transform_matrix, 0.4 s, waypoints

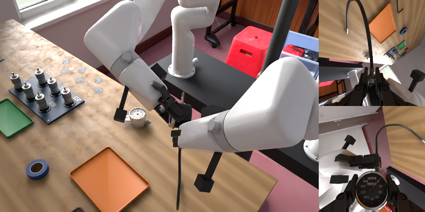R 538 55 266, -9 89 -44, -26 -45 -86, 59. L 558 107 236, -1 -66 -75, 73 -51 45, 15. Camera 881 355 730, -51 -52 -69, -71 70 0
right matrix: 0.962 -0.259 -0.086 0.538 -0.041 -0.449 0.893 0.055 -0.269 -0.855 -0.443 0.266; gripper: 0.059
left matrix: 0.680 0.733 -0.005 0.558 0.545 -0.511 -0.665 0.107 -0.490 0.449 -0.747 0.236; gripper: 0.015

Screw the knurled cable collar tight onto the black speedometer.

right matrix: 0.882 -0.471 0.006 0.539 -0.116 -0.205 0.972 0.050 -0.457 -0.858 -0.235 0.260; gripper: 0.049
left matrix: 0.677 0.699 0.231 0.551 0.548 -0.270 -0.792 0.109 -0.491 0.663 -0.566 0.233; gripper: 0.000
